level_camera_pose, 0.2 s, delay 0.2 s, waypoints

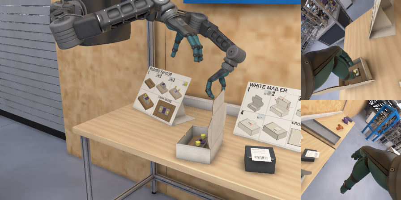R 124 231 1208, 0 100 0, 75 0 -66, 96, tips 15 -12 123, 21 106 124, 4 106 125, -13 107 122. L 321 512 1615, 8 98 -19, 97 -11 -21, 26, tips 15 -27 125, 21 -67 126, 4 -68 125, -13 -68 122. Base. Camera 758, -1 31 95, 100 2 0
R531558552500600500575500434096t500500500i500500500m500500500r500500500 L580628654508598481597489479026t500500500i500500500m500500500r500500500 B500500500

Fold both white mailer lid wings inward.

L593631656507598482591487461026i500499500
